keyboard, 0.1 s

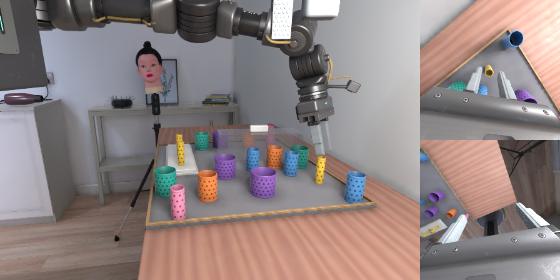R 71 -40 235, 0 100 0, -6 0 -100, 110. L 276 192 608, 20 96 -18, -66 0 -75, 35. Camera 1094, 0 27 96, 100 1 0

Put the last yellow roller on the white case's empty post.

L> f11
